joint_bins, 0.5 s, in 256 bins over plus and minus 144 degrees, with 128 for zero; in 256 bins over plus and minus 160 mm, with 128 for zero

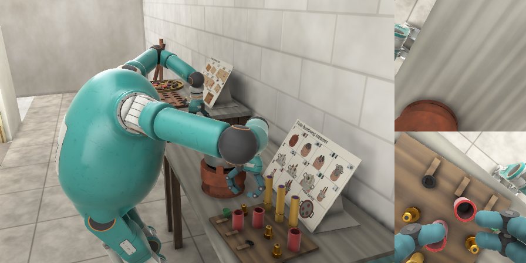R joints 73 82 -65 123 92 -89 -72, 348 -299 151, -21 -8 -97, -64 76 8, 28, tips 0 -23 130, 12 22 131, -12 22 131. L joints 97 84 -84 133 -91 76 101, 363 245 191, 0 2 -100, 87 50 1, 126, tips 0 95 132, 12 -93 134, -12 -93 134. Torso joints 444. Base. Camera -85 -1190 769, 28 89 -37, 95 -30 -2

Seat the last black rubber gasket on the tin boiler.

121 128 124 120 122 132 113 57 128 128 128 128 128 128 128 128 128 128 128 128 128 128 128 128 255 128 128 128 128 128 128 128 128 128 128 128 128 128
